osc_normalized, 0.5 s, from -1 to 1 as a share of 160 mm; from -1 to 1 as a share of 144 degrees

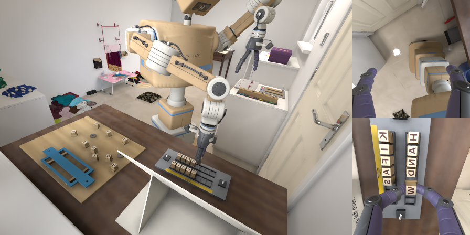R 488 -199 807, 0 0 -100, -50 87 0, 11, tips 0 -14 145, 0 13 146. L 308 202 1090, 0 0 -100, 0 -100 0, 126, tips 0 75 146, 0 -74 147. Base. Camera 802 -574 1292, -68 50 -54, 54 84 10

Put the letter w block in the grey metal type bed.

[0.001, -0.004, -0.125, 0.009, 0.005, 0.000, 0.99, 0.000, 0.000, 0.000, 0.000, 0.000, 0.000, 0.000, 0.000, 0.000, 0.000, 0.000, 0.000, -1.00, 0.000, 0.000, 0.000, 0.000, 0.000, 0.000, 0.000, 0.000, 0.000]
